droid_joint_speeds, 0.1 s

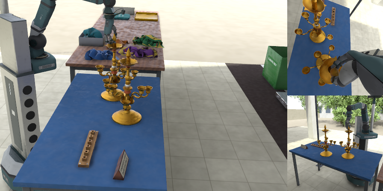R joints 54 17 83 80 119, 384 -409 400, 60 7 -80, -79 -10 -60, 24, tips 5 32 123, 23 66 126, 5 76 124. Torso joints 582. Base. Camera -850 -1949 931, 63 65 -42, 73 -68 4

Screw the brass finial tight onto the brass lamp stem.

[0.00, 0.03, -0.03, 0.03, 0.07, 0.90, 0.000, 0.000, 0.000, 0.000, 0.000, 0.000, 0.000, 0.000, 0.000, 0.000, 0.000, 0.000, 0.00]
